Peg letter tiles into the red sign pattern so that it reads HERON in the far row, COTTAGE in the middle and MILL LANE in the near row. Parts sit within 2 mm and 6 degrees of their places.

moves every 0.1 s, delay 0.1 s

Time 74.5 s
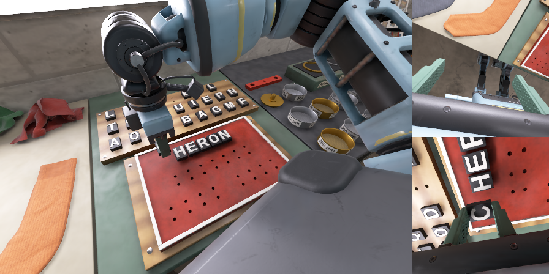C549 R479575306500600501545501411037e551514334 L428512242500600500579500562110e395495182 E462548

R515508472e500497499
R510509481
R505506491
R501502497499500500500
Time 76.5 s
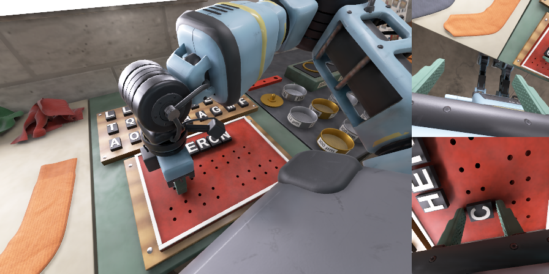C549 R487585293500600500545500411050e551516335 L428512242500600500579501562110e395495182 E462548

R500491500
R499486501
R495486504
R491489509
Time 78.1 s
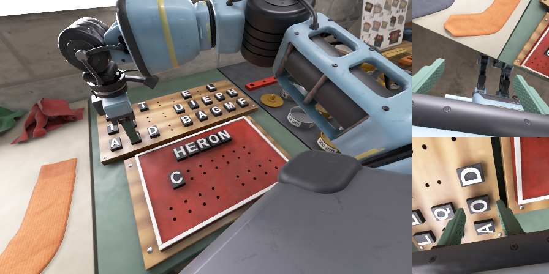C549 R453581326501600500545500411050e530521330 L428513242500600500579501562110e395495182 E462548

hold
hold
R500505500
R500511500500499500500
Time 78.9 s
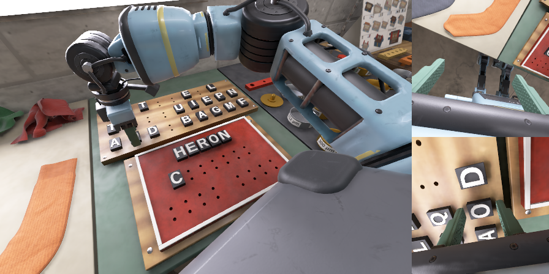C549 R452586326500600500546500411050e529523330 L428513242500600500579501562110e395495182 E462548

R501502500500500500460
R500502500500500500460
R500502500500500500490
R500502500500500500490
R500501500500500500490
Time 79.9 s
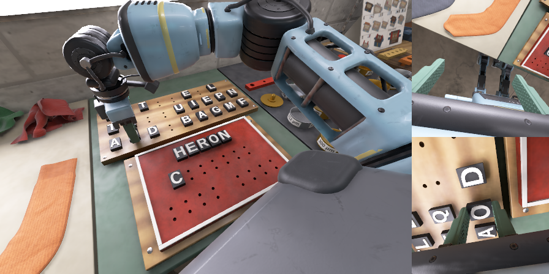C549 R453583325500600500546500411037e530522330 L428513242500600500579501562110e395495182 E462548

R516485488
R523487482
R531491478e527487505
R536495474499501500500
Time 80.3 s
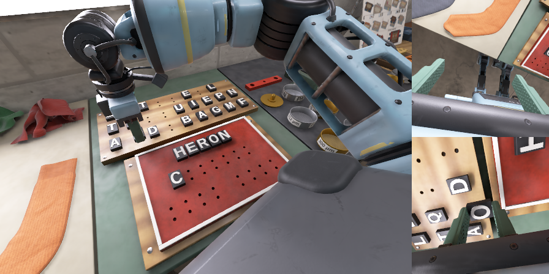C549 R461577320500600501546501411037e536518331 L428513242500600500579500562110e395495182 E462548

R538497472
R538498472
R538500472
R537501473e525496502
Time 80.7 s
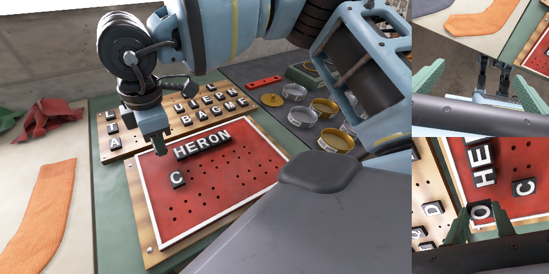C549 R478576308500600501545501411037e549514334 L428512242500600500579500562110e395495182 E462548

R533503476e522496501
R528506479e517498501
R521508484
R514507490
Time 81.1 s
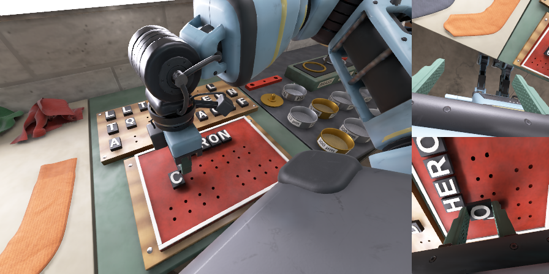C549 R490577300500600501545501411037e558513335 L428512242500600500579500562110e395495182 E462548

R507505495
hold
hold
hold
R500504500
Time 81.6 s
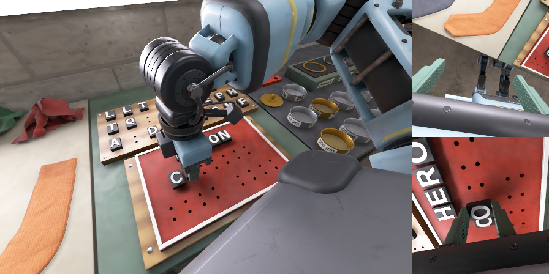C549 R494579297500600500545500411037e560514335 L428513242500600500579501562110e395495182 E462548

R500507501
R500508501
R500508500
R501508500
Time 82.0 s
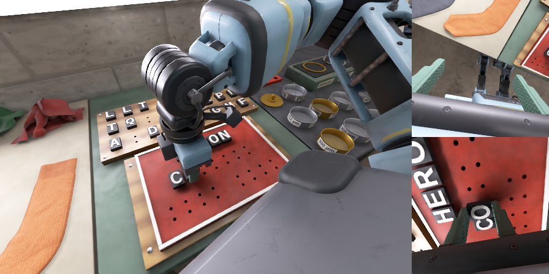C549 R494582297500600500545500411037e560516335 L428513242500600500579501562110e395495182 E462548

R500507500
R500505500
hold
hold
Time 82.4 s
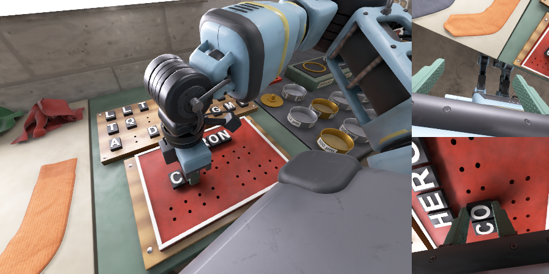C549 R494584297500600500545500411037e559517336 L428513242500600500579501562110e395495182 E462548

R500501500500500500513
hold
R500500500
R500497500
R500490500
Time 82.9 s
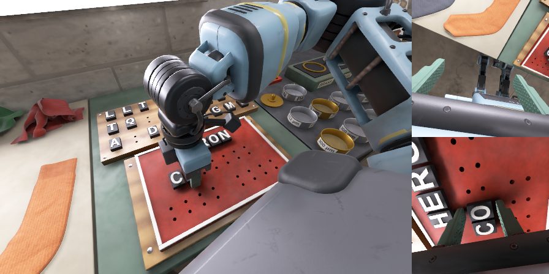C549 R494585297500600500545500411050e559517336 L428513242500600500579501562110e395495182 E462548

R499486501
R495486503
R489490507e496493498
R480495514e488496498
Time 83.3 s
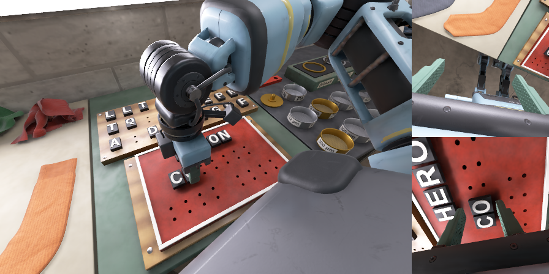C549 R493580298500600500545500411050e560515335 L428512242500600500579501562110e395495182 E462548

R471498519e481501499
R462500524e475504499
R456501528e470504497
R454501530e466505495
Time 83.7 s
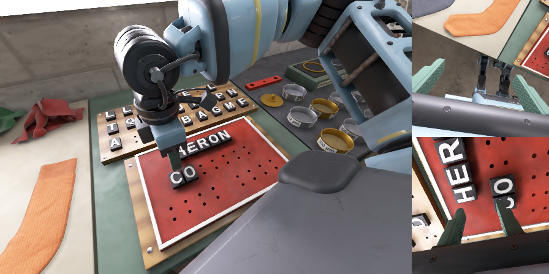C549 R481578305500600500545500411050e552515334 L428513242500600500579501562110e395495182 E462548

R453500531e464505493
R453500531
R453501530
R453501530
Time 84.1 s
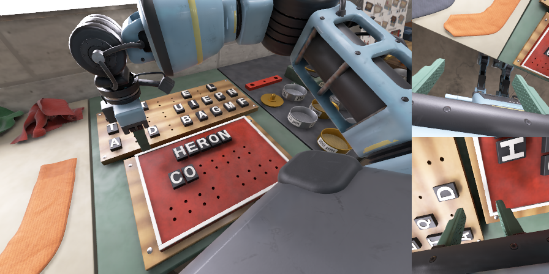C549 R461578318501600499545499411050e537517331 L428512242500600500579501562110e395495182 E462548

R454500530
R458502527
R465504523502500500500
R474506517
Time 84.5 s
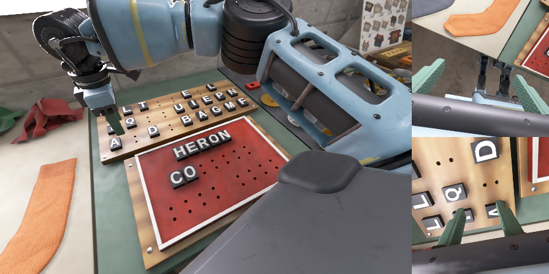C549 R442578329501600499545499411050e519523324 L428512242500600500579501562110e395495182 E462548

R483508511
R492506506
hold
hold
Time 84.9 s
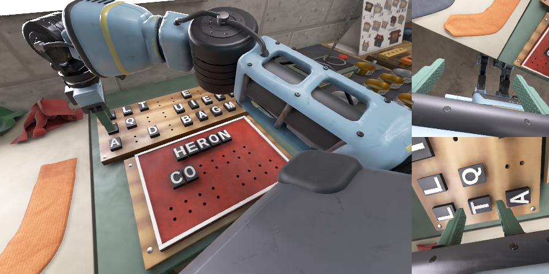C549 R434581334501600500545499411050e509527318 L428512242500600500579501562110e395495182 E462548

hold
R499506499
R499512499
R499513499
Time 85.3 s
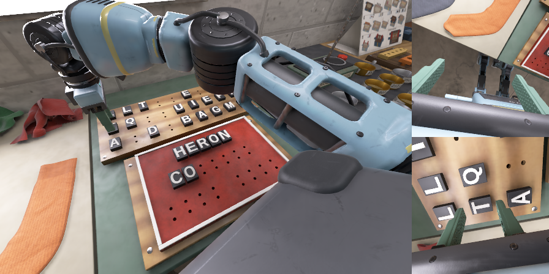C549 R434581335500600500545500411050e509527318 L428512242500600500579501562110e395495182 E462548

R500510500
R500506500
R500503500500500500460
R500501500500500500460
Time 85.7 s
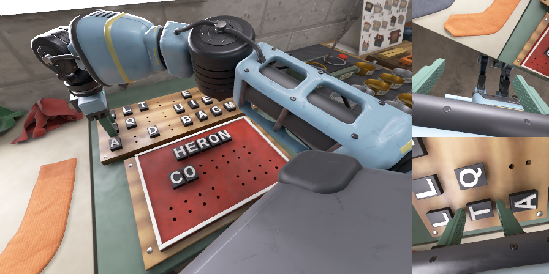C549 R433586334500600500545500411050e509529318 L428512242500600500579501562110e395495182 E462548

R500501500500500500460
R500501500
hold
R500499500
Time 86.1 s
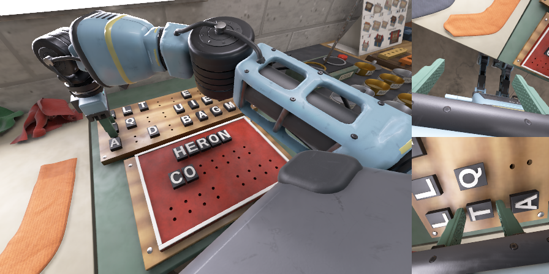C549 R433587334500600500545500411049e509530318 L428512242500600500579501562110e395495182 E462548

R500497500500500500462
R500491500
R500485499
R504483497
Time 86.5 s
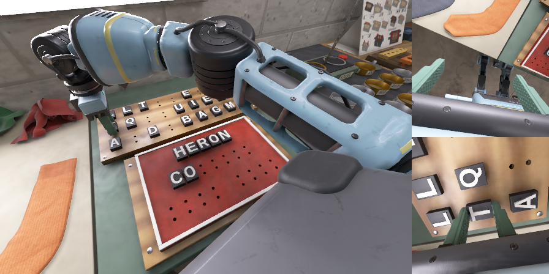C549 R433585334500600500545500411037e509529318 L428512242500600500579501562110e395495182 E462548

R510484495
R520485491
R528487485499500500500e532482518
R537491481
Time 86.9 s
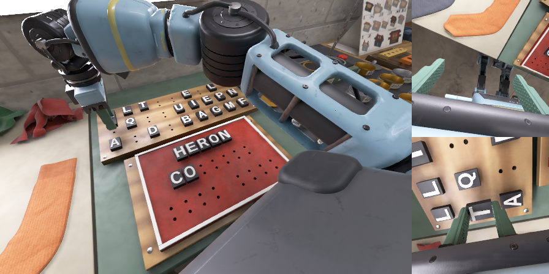C549 R436579333500600501545500411037e514524321 L428512242500600500579500562110e395495182 E462548

R543495478
R545499477499500500500
R545499476
R545500476
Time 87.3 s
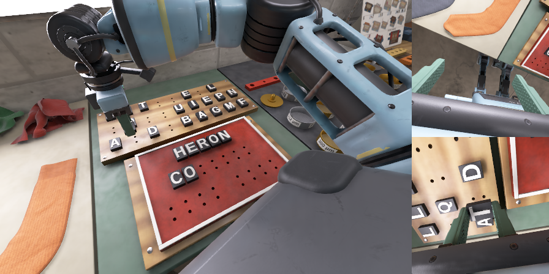C549 R455576324500600501545501411037e532518330 L428513242500600500579500562110e395495182 E462548

R544500476e539492508
R545500476e537494506
R545500476e536494504
R545500476
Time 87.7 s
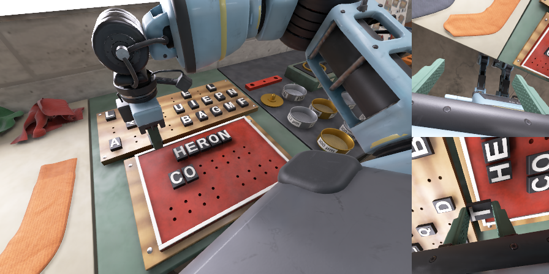C549 R472576315500600501545501411037e549515334 L428512242500600500579500562110e395495182 E462548

R544500477
R539502479499500500500
R533506483
R525508487499500499500
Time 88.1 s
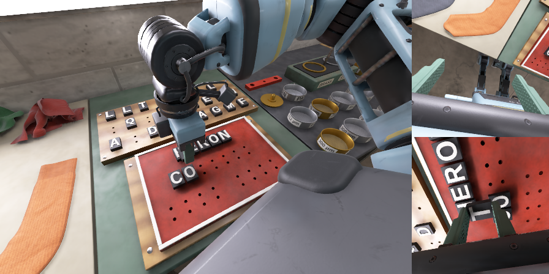C549 R493576304499600501545501411037e564515335 L428512242500600500579500562110e395495182 E462548

R517508491e512501500
R508505496
R502502499
hold
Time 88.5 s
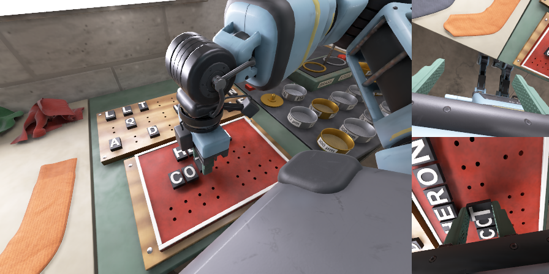C549 R501579301500600500545500411037e570516335 L428512242500600500579500562110e395495182 E462548

hold
R499504500
R499508500
R500509500500501500500
R500508500
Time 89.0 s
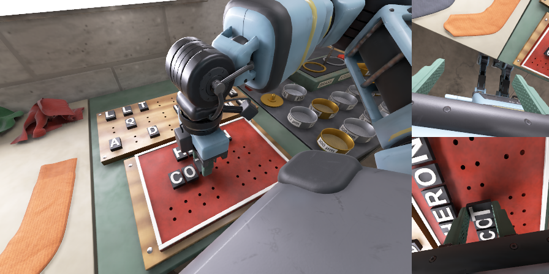C549 R501581301500600500545500411037e569517336 L428512242500600500579501562110e395495182 E462548

R500507500
R500507500
R500505500
hold
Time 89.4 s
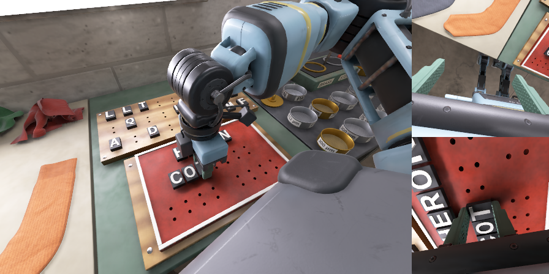C549 R501584301500600500545500410037e569518336 L428512242500600500579501562110e395495182 E462548

hold
R500500500500500500513
hold
R500498500
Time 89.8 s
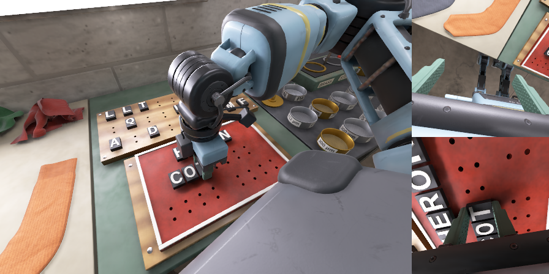C549 R501585301500600500545500410037e568518336 L428512242500600500579501562110e395495182 E462548

R500496500
R499491500
R499486501
R496486505
